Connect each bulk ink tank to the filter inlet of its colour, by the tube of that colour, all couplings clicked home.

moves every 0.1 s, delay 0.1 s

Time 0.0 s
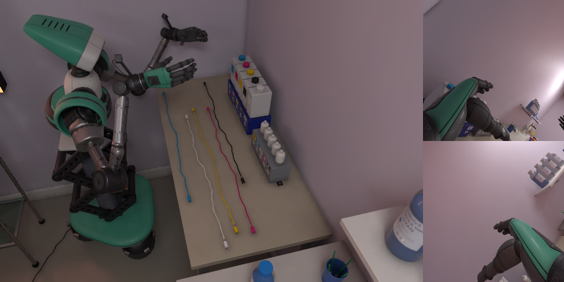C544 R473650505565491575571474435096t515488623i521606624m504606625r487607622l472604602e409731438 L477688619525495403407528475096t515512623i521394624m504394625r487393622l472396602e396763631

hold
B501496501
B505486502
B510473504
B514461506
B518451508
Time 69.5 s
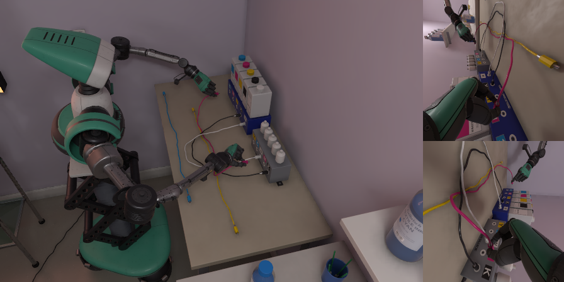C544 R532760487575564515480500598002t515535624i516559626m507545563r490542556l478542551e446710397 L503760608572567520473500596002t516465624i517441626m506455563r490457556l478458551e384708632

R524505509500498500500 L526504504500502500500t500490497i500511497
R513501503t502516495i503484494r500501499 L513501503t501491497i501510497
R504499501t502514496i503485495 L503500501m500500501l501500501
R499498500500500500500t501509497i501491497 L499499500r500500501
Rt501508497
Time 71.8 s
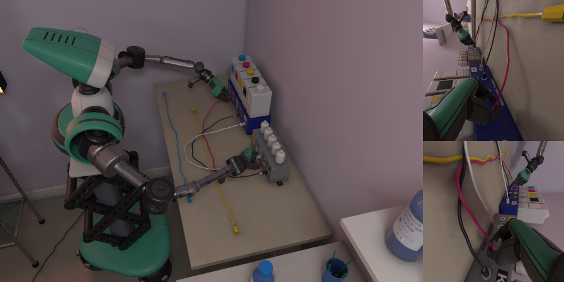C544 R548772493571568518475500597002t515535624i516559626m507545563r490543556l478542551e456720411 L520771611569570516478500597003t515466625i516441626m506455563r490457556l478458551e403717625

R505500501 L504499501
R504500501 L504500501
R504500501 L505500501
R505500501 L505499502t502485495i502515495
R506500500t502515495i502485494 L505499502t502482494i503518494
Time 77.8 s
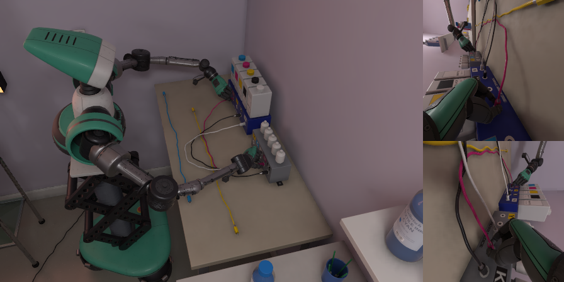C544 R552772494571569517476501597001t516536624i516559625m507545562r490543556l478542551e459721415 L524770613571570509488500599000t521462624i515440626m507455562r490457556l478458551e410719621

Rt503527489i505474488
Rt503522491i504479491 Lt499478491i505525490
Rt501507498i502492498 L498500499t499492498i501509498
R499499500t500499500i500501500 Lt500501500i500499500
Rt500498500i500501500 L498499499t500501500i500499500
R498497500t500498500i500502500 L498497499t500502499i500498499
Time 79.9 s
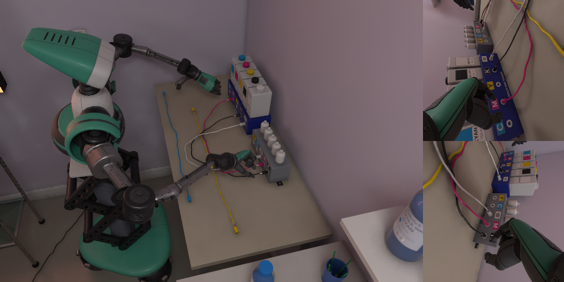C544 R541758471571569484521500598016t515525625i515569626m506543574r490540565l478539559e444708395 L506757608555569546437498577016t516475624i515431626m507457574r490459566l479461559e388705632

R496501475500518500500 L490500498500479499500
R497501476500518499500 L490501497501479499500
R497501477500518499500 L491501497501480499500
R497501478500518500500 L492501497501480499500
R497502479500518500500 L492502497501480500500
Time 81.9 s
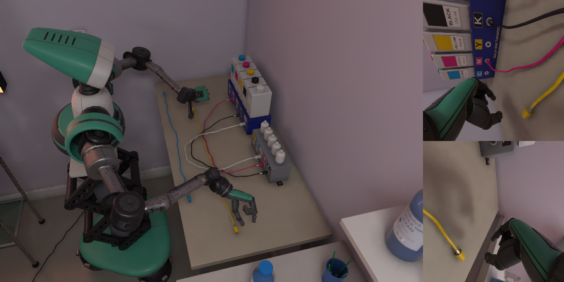C544 R533768420523569431595500532016t515525625i515569626m506543574r490540566l479539559e437710391 L484767605480567572404500473016t516475624i515431626m507457574r490459566l479461559e410717622

hold
R495504501500501500500 L496504497
R489509502 L492508492
R482515503501502501500 L486514487
R478518503501503501500 L483517484
R480519503500503500500 L484519485
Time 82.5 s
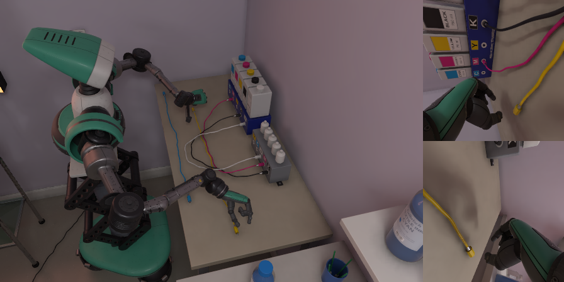C544 R528772421521570432596500529016t515525625i515569626m506543574r490540566l479539559e436711390 L480771602480567572404500473016t516475624i515431626m507457574r490459566l479461559e410719621

R485518503500502500500e500500500 L489517488
R491517502 L494517494
R497515501 L498515498
R499512500 L499512500
R500507500 L500507499
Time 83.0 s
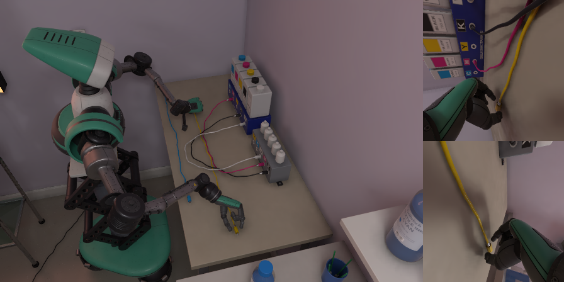C544 R522781422519570431596500527016t515525625i515569626m506543574r490540566l479539559e435712390 L476780598480567572404500473016t516475624i515431626m507457574r490459566l479461559e410723619

R500503500 L500504500
hold
Ri500499499
hold
Rt501504500i500495500 Lt500497500i500504500
R500502498500501500500t501506500 L500501502500501500500t500495500i500506500
Ri501495500 L500502504
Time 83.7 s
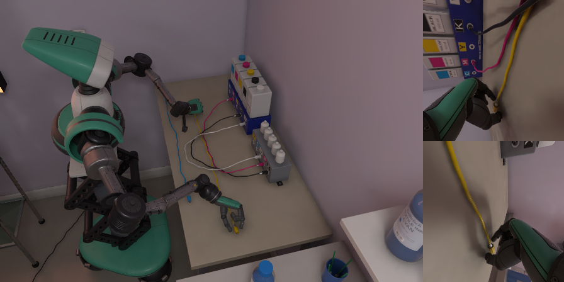C544 R522782422520570431596500527016t514525625i515568625m506543574r490540566l479539559e436713391 L476781597480567572404500473016t515475624i515431626m507457574r490459566l479461559e410724619

R500502497t501506500i501492500 Lt501495500i501507500
R500502498500501501500t501505500 Lt501496500i501507500
Rt501505500i501492500 Lt501496500i501507500
Rt501505500i502490499 Lt500496500i501509499
Rt501505500i502489499 Lt500496500i501510499
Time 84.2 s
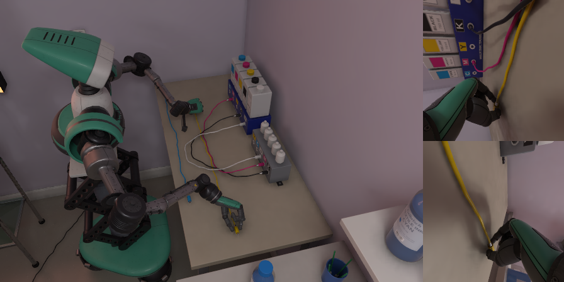C544 R523782422519570431597499526005t515534625i515563627m506543574r490540566l479539559e436713391 L476781598481567572403501474006t515468624i515438627m507457574r490459566l479461559e409724619

Rt500502499i501492498 Lt500501500
Rt501508497i502487496m500500499r500500499l500500499 Lt501494498i502511496r500500499
R499502499t502515495i503481493m500500497r500500497l500500497 L498502500t502487496i503516494m500500497r500500497l501499498
R499496500t502519493i504478491 L499496499t503481493i504520491
R498488503m500500497r500500497 L500488498i503519492m500500497r500500497l501499497
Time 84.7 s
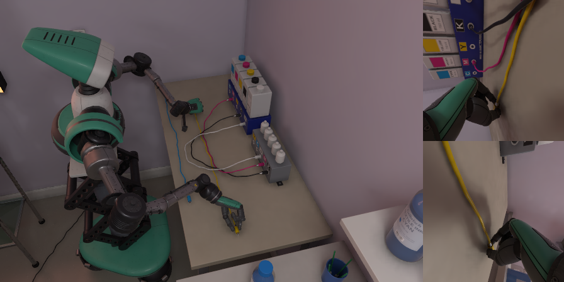C544 R523782422519570431597499526002t515535624i515560627m506544574r490540566l479539559e436713391 L476781598481566572403501474003t515467625i516442627m507457574r490459566l479461559e409724619

R499477508t502516494i503482493m500500497r500500497l501501498 L501476501t501484495i502516494m500500497r500500497
R498471513500499500500t501511497i502488496m500500497l501501498 L501469505500501500500t501490497i501511496m500500497r500500497l500500498e497484507
R496473517500495500500t501509498i502490497m500500497r500500497l501501498 L500472511500506500500t501492498i502509497m500500497r500500497l500500498
R495477520500490500500t502510497m500500497r500500497l500500498 L499478516500512500500t501491497m500500497r500500497l500500498
R494482526500485500500t502511497m500500497l500500498 L498482524499516500500t502490497i502511497m500500497l500499498
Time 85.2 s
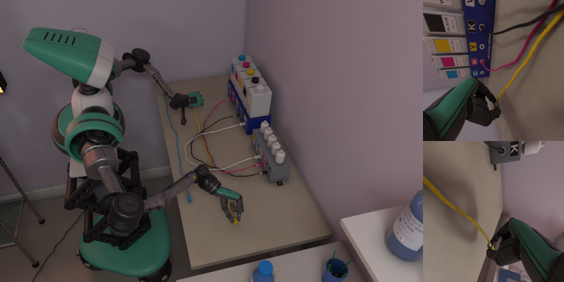C544 R522771426521570431596500528002t515534625i516559626m506544569r490540561l479540555e435710390 L476770600483567573403500478003t515467624i516442626m507457568r490459561l479460555e407718623

R494482531500482500500m500500497r500501498l500500498 L498483531499518500500m500500497r500499497l500499498
R494483534500481500500 L498484534500519500500t501488497i501513496m500500497l500499498
R494484535500481500500t501513496i501487496m500501497r500501499l500501499 L498485534500520500500t501486496i502514495m500499498
R494487535500481501500t501515495i502486495r499501499l500501499 L500487530500520500500t501484495i502516494r499499498l500499499
R495489535500480501500t501516495i502484495 L501489525500520500500t501483494i503517493m500499499l500499499
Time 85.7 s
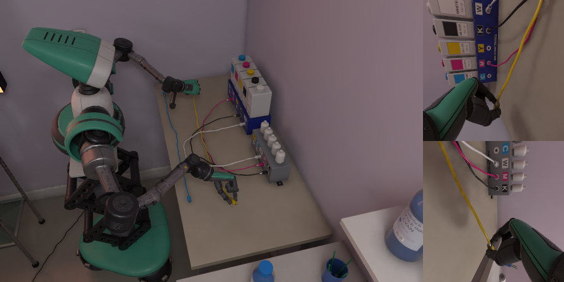C544 R519762443541569441583500556002t515534625i516559626m506544565r490541558l479541552e433708388 L476762615507567574400500509003t516467624i516442626m507456564r490458557l478459552e384709632

R497491535500480500500t501518494i503482494r500501499 L503491519500520500500t502481494i504519493
R498493535501480500500t502519493i503481493r500501499 L505493515499520500500r500499499
R500496534501481500500t501517494i503482493 L507496509499520500500i503519493
R501497534500481500500t502518493i504480492r500501499 L509498504499520500500t502483494i500520492
R502499533500481500500 L510500500500520500500
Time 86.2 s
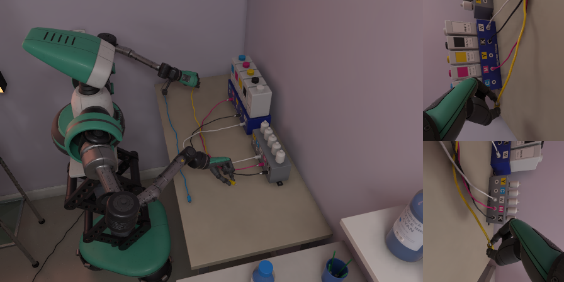C544 R518758462559570458558500581002t515535624i515559627m506545563r490542557l478542551e434708389 L479757623532567567410500544002t515465624i520442627m507455563r490457556l478458551e367704633

R503500533501480500500t502519493e510499506 L511501497500520500500
R504501533501480500500 L512502494499520500500
R505501533501480500500 L514501491499520500500t505484494i500521491
R505503534500481501500 L516502488500520500500
R507503535500481501500 L518503485500520500500
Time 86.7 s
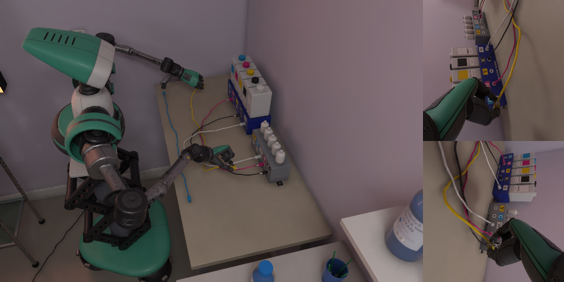C544 R520758480570569481526500597001t514535624i519559627m506545563r490543556l478542551e440709393 L486758621554567551431500572002t515465624i519442627m507455563r490457556l478458551e366703633

R508503536501480500500t505519494 L520504482500520500500i501519492
R508504535501480500500 L521503480500520500500
R509504533500480500500 L522503479500520500500i503518493
R511503533500481500500t506519493 L523503478499519500500
R514502537501486500500 L527503475499515500500e535507495
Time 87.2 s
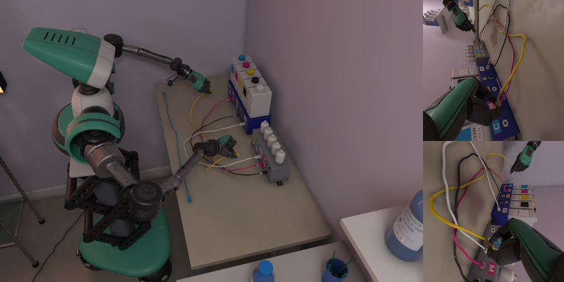C544 R524760499571570506491500600001t514535624i519559627m506545563r490543556l478542551e450710401 L497759611568567530460499592003t518467624i516443626m507455563r490457556l478458551e377706633

R516502542501492500500 L532502471500510499500t500484495i502515495e538505493
R517502543500496500500 L534502470500506499500t499489497i501510497e539504491
R516502539500498500500 L532503472500503500500t500487496i502512496
R514500531 L526501478t500485495i502514495
R510499521500499500500t506519493 L518500484500501500500t501483495i503516494
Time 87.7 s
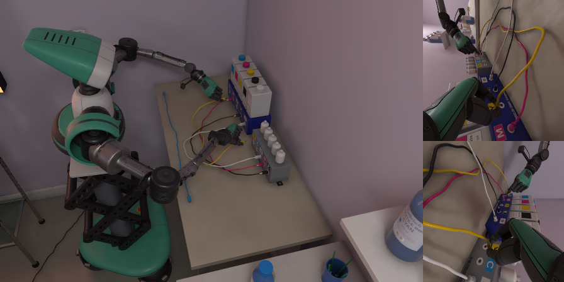C544 R532761520570570517477500597002t515535624i519559627m506545563r490543556l478542551e463711418 L513761597572567518476500597003t517467624i516442626m507455563r490457556l478458551e396709630

R504499511 L509499492t501482494i503518493
Rt506516494i500482493 Lt500487496i502512496
R499500500t503511497i499487496m500500499 Lt499491497i501509497
Rt501509497i499489496
Rt500511497i501490497m500500501 Lr500500501
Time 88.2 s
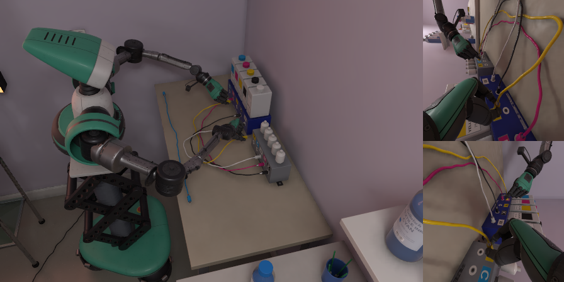C544 R534761526569570517476500597002t519534625i516559626m506545563r490543556l478542551e465712424 L518761593572567517477500597003t517467624i516442626m507455563r490457556l478458551e401710627

Rt499511497m500500501 L500500500
hold
hold
hold
hold
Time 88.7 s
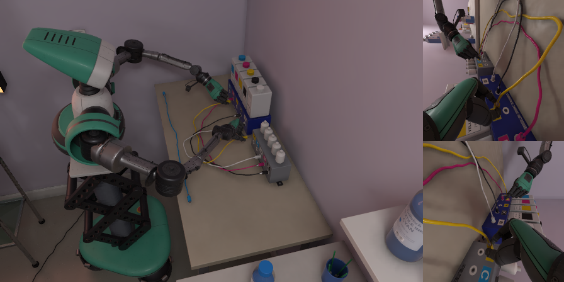C544 R534761526569570517476500597003t517534625i516559626m506545563r490543556l478542551e465712424 L518761593572567517477500597003t516467624i516442626m507455563r490457557l478458551e401710627

hold
hold
hold
hold
hold
Rt499511496
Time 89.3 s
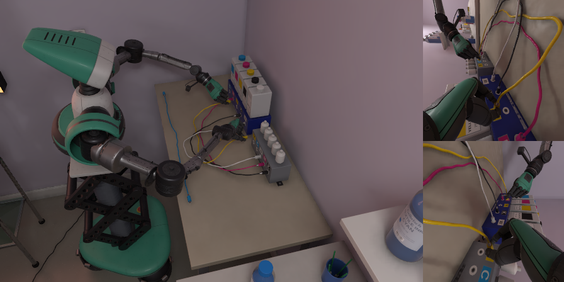C544 R534761526569570517476500597003t517534625i516559626m506545563r490543556l478542551e465712424 L518761593572567517477500597003t516467624i516442626m507455563r490457557l478458551e401710627

hold
hold
hold
hold
hold
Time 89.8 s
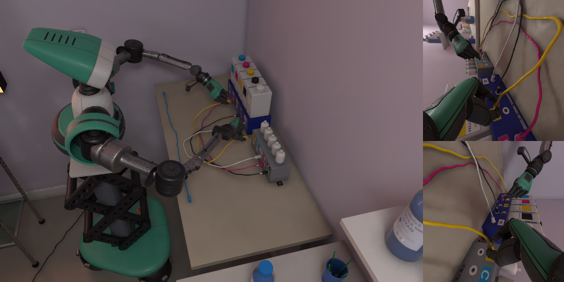C544 R534761526569570517476500597003t516534624i516559627m506545563r490543556l478542551e465712424 L518761593572567517477500597003t516467624i516442626m507455563r490457557l478458551e401710627

hold
hold
hold
hold
hold
hold
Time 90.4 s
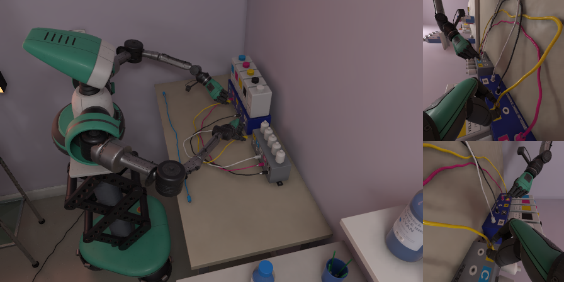C544 R534761526569570517476500597003t515534624i516559627m506545563r490543556l478542551e465712424 L518761593572567517477500597003t516467624i516442626m507455563r490457557l478458551e401710627

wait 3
R500501500 L500501500
R501506500500499501500t502514496i502487496 L501506500500501501500t501487496i502512496
R501513500500498502500t502515496i502486496e501502504 L502512499500501502500t501486496i502513496
R503520501499497502500i502486495 L504520499499502503500r500500499
R505524501499496503500i502485495 L506523500499503503500
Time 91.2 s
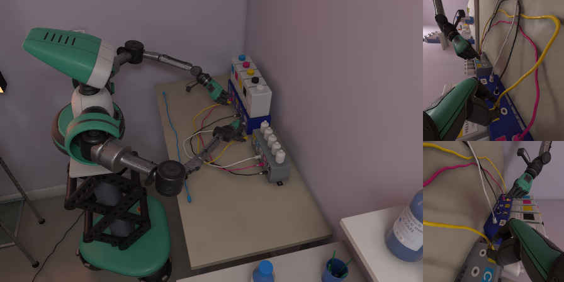C544 R534764526568571518474500597002t515535624i516559627m506545563r490543556l478542551e466713424 L519764593572568517478500597003t515467624i516442626m507455563r490457557l478458551e402711627

R507520501 L508519501
R510510502 L510509502
R509503502 L509502501
R507500501 L507500501
R505499501 L505499501
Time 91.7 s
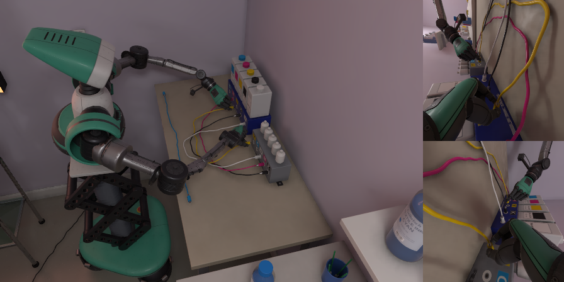C544 R538772527566573520471500596002t515535625i515559627m506545563r490543556l478542551e467717429 L523771593570570514480500598003t515466624i516442627m507455563r490457556l478458551e408716623

R504500501 L504499501
R504500501 L504499501
R505499501 L505499501
R505499500 L505499502
R505499500 L505499502t501486495i503515494
